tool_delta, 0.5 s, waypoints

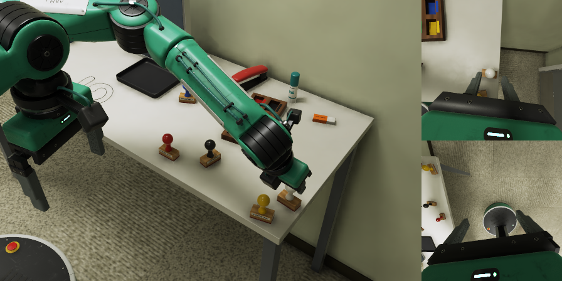R -206 437 424, 0 100 0, -45 0 -89, 110. L 162 685 630, 34 87 35, 72 -1 -69, 46. Camera 774, -1 67 75, 100 1 0

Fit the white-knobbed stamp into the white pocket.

R500500500500500500500 L500498517500500500500
